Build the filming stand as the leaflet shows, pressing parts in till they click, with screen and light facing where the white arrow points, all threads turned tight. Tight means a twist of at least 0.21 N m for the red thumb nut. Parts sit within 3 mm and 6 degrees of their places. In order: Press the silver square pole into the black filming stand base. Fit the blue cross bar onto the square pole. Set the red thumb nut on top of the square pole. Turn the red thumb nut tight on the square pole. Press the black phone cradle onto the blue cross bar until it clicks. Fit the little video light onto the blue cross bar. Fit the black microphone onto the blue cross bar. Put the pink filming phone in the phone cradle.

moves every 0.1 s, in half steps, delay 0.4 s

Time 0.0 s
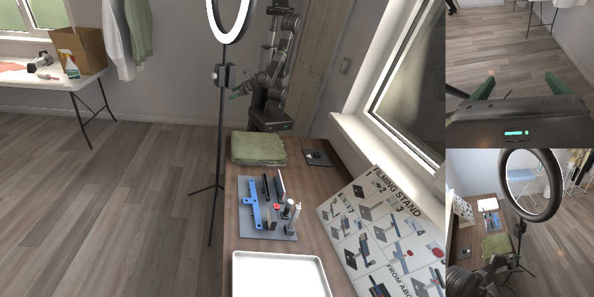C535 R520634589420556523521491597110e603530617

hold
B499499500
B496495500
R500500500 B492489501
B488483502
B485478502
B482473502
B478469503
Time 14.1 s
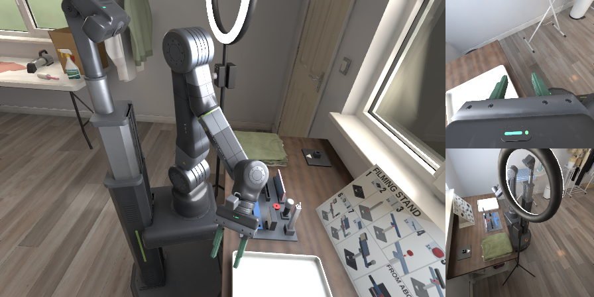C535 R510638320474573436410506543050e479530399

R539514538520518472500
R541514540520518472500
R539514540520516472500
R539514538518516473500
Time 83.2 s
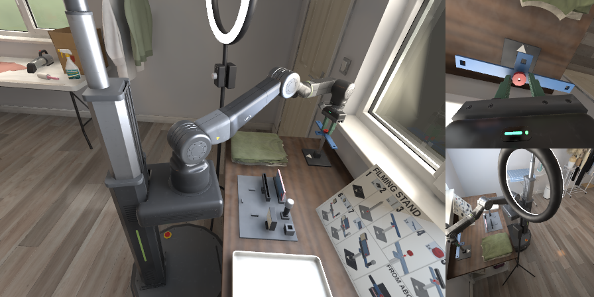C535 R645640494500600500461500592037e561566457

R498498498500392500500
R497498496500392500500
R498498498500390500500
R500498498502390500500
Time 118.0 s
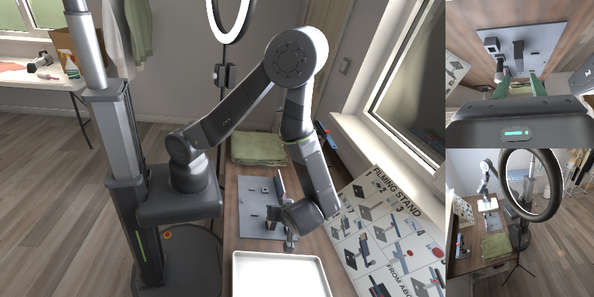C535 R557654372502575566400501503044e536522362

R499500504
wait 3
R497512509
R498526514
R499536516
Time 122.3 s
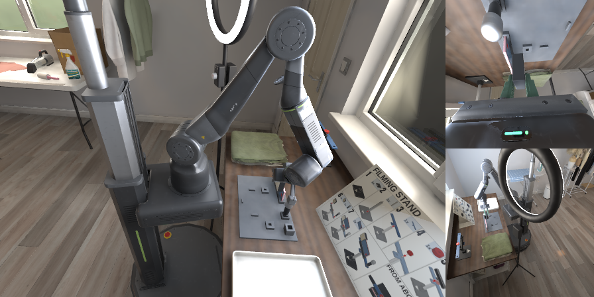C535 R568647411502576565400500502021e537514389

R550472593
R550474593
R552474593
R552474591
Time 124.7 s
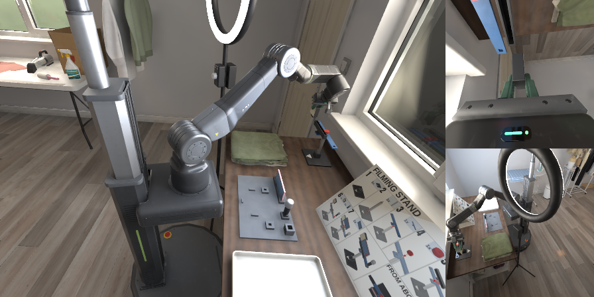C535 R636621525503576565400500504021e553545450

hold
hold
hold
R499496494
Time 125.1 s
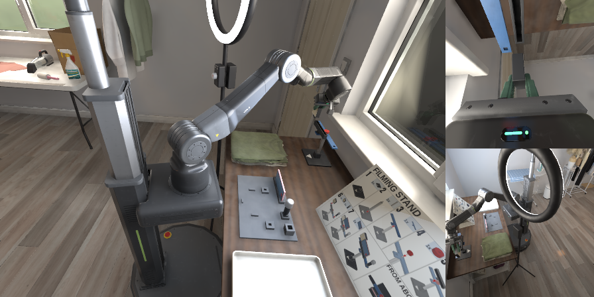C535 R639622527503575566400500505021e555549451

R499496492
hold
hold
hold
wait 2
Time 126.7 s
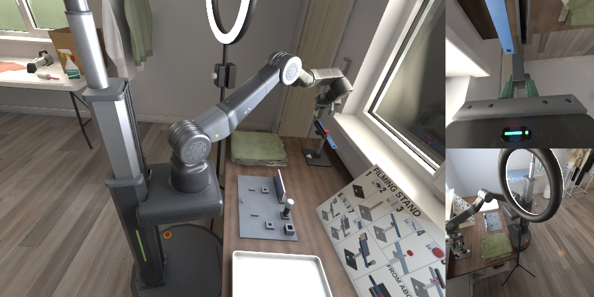C535 R642624526503576565400500505021e557551451

R498512498
R498512498
hold
hold
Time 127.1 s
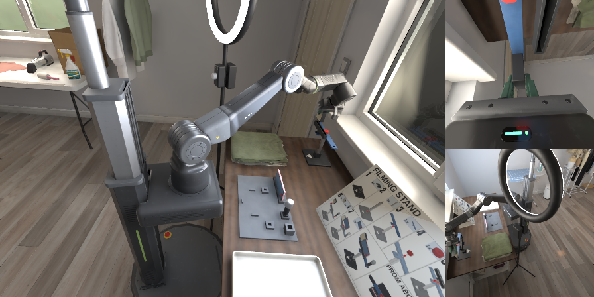C535 R647628526504575566400500505021e561558452

hold
hold
hold
hold
hold
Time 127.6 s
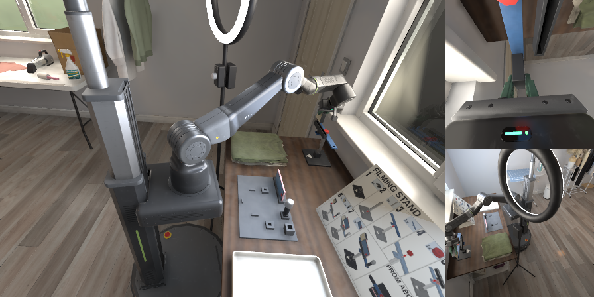C535 R647629526504575567400500505021e561559452

R498502498
R498494498
R498490498
R498486498
R497488496500500498500
hold
R498496498
hold
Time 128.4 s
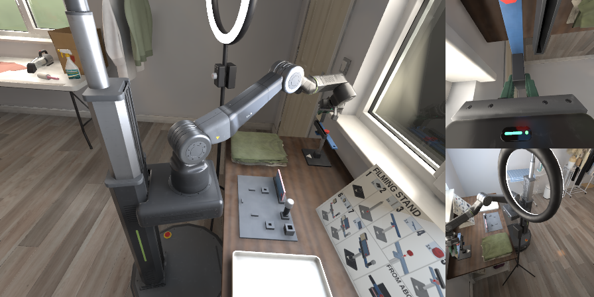C535 R647628526504575566400500506021e561558452

hold
hold
hold
hold
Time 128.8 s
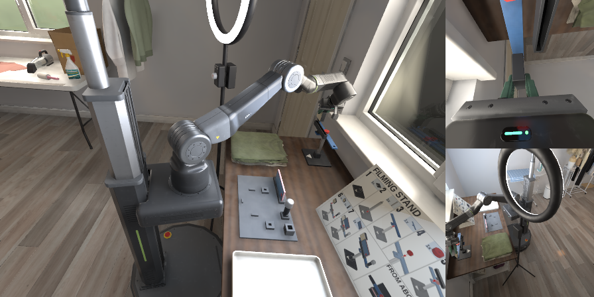C535 R647627526504575566400501506021e560557452

hold
R497500494498500500500
R497504492496502501500
R497506494
R499506496
R499508496
R499508496
R499510496
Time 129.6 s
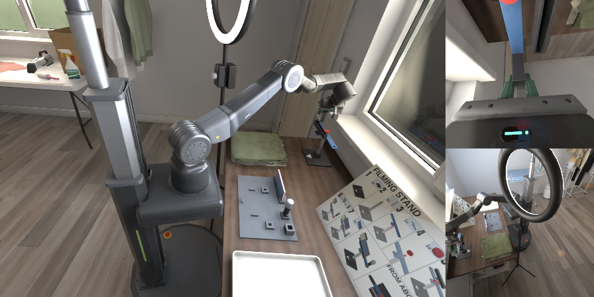C535 R646628525504576565400500506021e560557452

hold
hold
hold
hold
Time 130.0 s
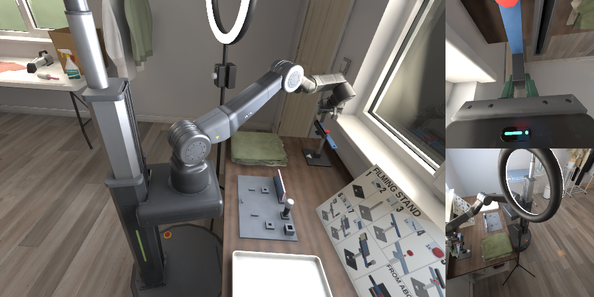C535 R646628525505576565400501506021e560558452

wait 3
R500502498
R500496498
R497490496
R497486496
hold
R498494498
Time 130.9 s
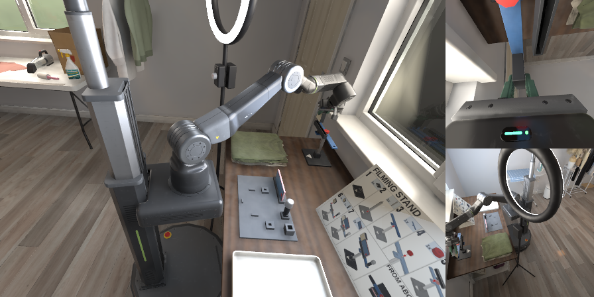C535 R647628525504576565400500506021e561558452

hold
hold
hold
hold
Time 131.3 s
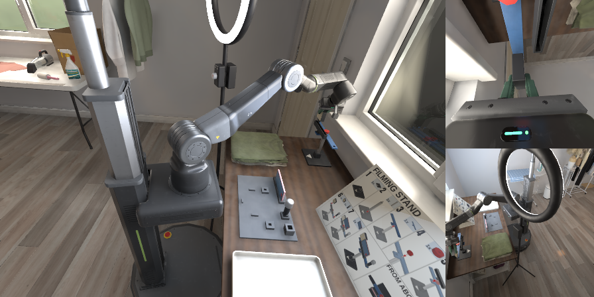C535 R647627525505577564400500506021e560557452

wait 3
R500502498
R500506498
R497508496
R497506496
R497506496
R500510498
hold
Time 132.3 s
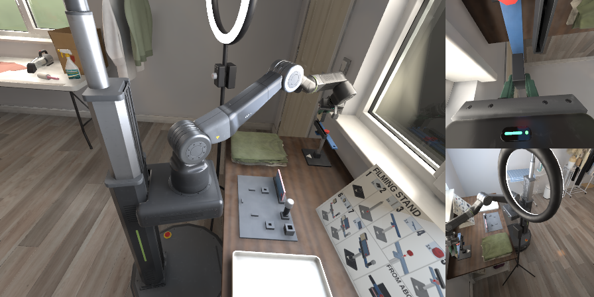C535 R647628525504577564400500506021e560558452

R498510498
hold
hold
hold
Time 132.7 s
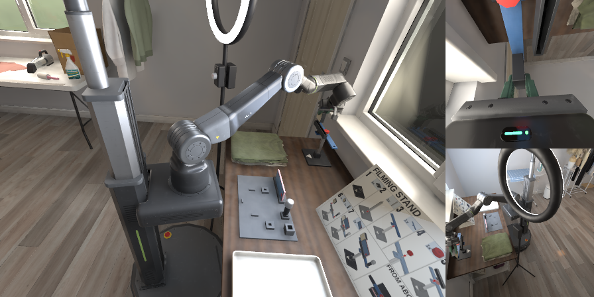C535 R647628525505576565400501506021e560558452

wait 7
R497508496
hold
R496506501
hold
R498506498
R500506498
hold
R500506498
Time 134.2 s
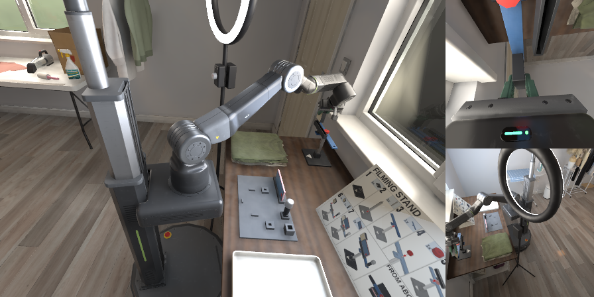C535 R647628525505576565400501506021e560558452

R501506496
R499506494
hold
R497506494498500498500
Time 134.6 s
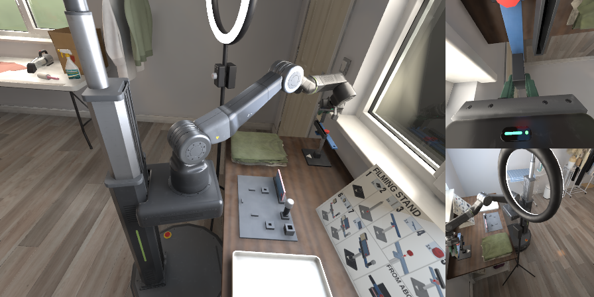C535 R647628525504576565400500506021e561558452

R495506495
hold
R493506495
R493506497
R496506501
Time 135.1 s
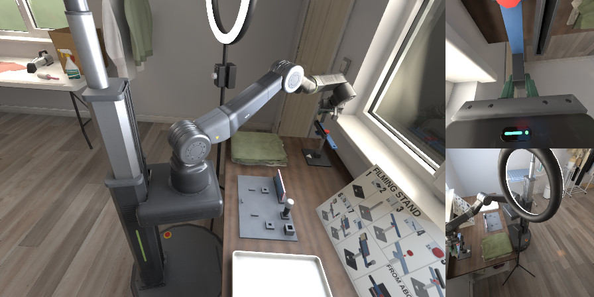C535 R647628525505576565400501506021e561558452

R496506503
R496506503
R497506505
R499506506
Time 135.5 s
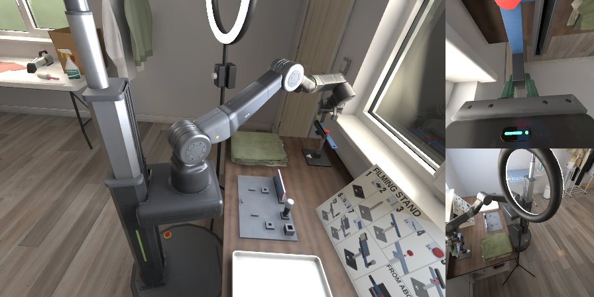C535 R646628524505576565400501506021e560557451

R499506508
R501506504
R502506502
R499504496
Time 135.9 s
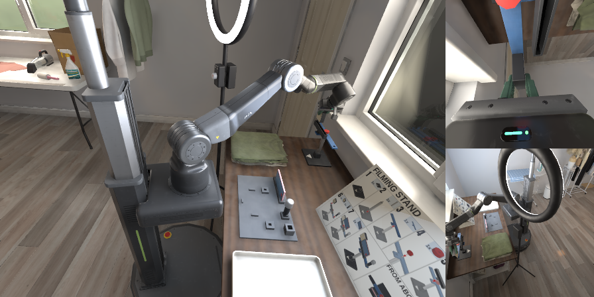C535 R646628525505577564400501506021e560557452

hold
R498504498
hold
R498506498
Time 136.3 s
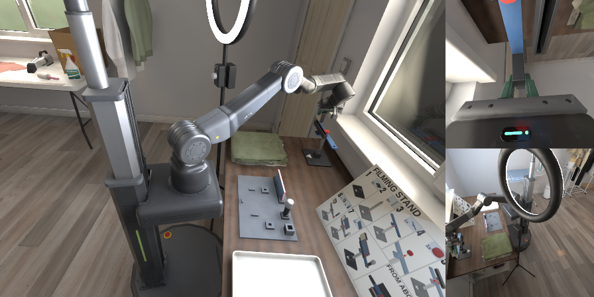C535 R647629526504577564400501506021e561559453

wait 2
R498508498
R499508496
R499506496
R498506498
R496506499498500498500
R498506498
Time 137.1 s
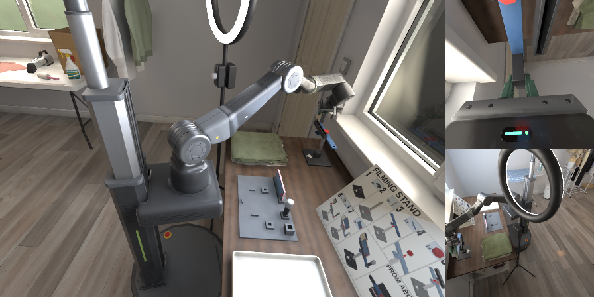C535 R646629526505576565400501506021e560558452

R500506500
R500504500
R502504498
hold
R502506498
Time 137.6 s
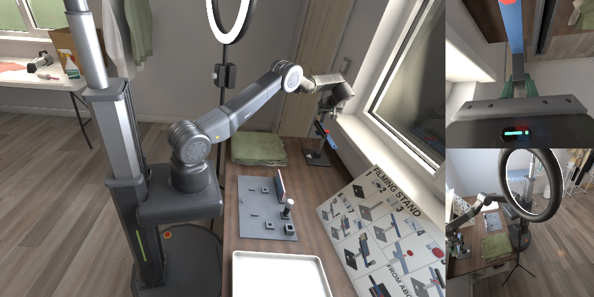C535 R646629526505576564400502506021e560558452

R501506496
R501504494
hold
R499506494
R497506494
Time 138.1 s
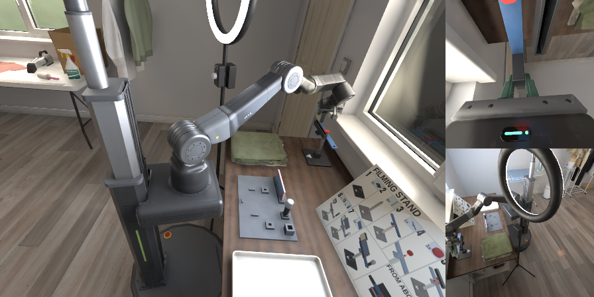C535 R647629526505577564400501506021e560559453

hold
R495504495
hold
R496504499
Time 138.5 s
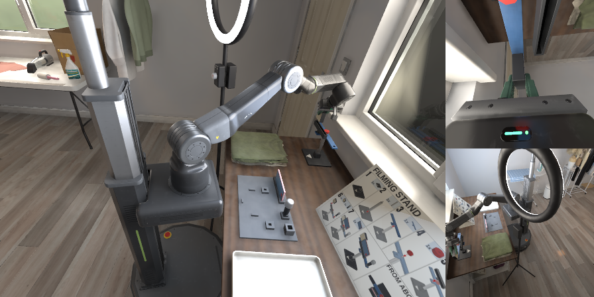C535 R646629526505576565400501506021e560558452

hold
R498506498
R498506500
hold
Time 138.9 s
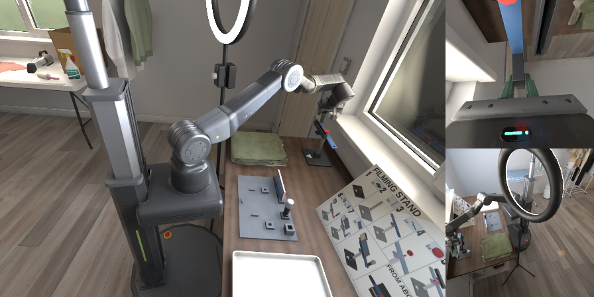C535 R646629526506576565400502506021e560557452

R500504502
hold
R502506502
R502506502
